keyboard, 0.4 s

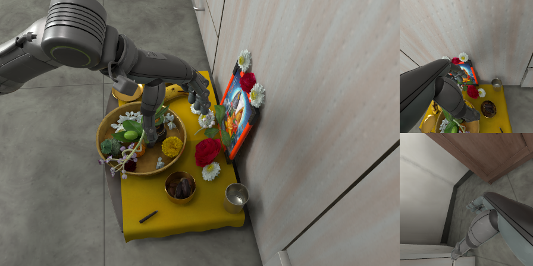R 30 469 -490, 95 12 30, 24 34 -91, 114, tips 18 -13 147, 25 124 148, 5 125 149, -15 125 145, -33 123 122. L 1 484 371, 18 97 -17, -80 4 -60, 96, tips 18 2 148, 25 -113 149, 5 -111 149, -15 -112 145, -33 -114 127. Camera 803, 7 81 58, 100 -9 0

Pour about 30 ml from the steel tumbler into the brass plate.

L> d62 f60 s30 k5 q12 l4 x13 thumb 0 -3 0 index 0 6 0 middle 0 7 0 ring 0 7 0 little 0 3 1
